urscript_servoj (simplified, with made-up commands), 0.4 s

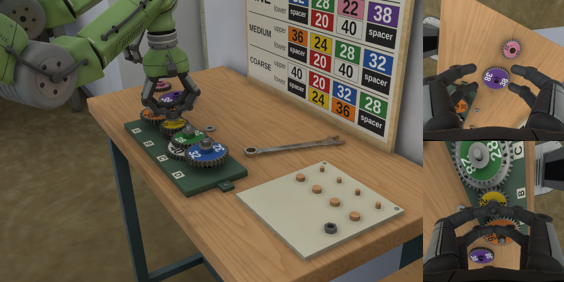R joints -28 -12 42 78 127 138 -12, 420 -18 63, 0 0 -100, -98 22 0, 13, tips 18 -14 130, 18 14 130, -18 6 129, -18 -6 129. L joints 6 -11 51 73 120 147 -44, 479 240 105, 0 0 -100, 93 36 0, 55, tips 18 35 135, 18 -36 135, -18 -35 135, -18 35 135. Torso joints 809. Base. Camera 92 -864 466, 39 79 -47, 88 -47 -7
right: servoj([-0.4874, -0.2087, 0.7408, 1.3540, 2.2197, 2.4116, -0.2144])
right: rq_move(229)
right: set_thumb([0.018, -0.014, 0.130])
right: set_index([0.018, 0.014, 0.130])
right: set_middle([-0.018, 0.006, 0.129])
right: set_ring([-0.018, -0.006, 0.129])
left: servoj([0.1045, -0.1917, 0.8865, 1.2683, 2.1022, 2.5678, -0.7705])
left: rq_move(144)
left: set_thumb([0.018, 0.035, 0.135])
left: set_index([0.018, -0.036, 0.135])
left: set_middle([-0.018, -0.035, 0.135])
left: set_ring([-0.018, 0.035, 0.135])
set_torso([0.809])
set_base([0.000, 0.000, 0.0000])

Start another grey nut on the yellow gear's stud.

right: servoj([-0.4475, -0.1120, 0.5886, 1.4400, 2.1725, 2.4767, 0.6517])
right: rq_move(255)
right: set_thumb([0.018, -0.011, 0.128])
right: set_index([0.018, 0.008, 0.128])
right: set_middle([-0.018, 0.002, 0.127])
right: set_ring([-0.018, -0.002, 0.127])
left: set_index([0.018, -0.036, 0.136])
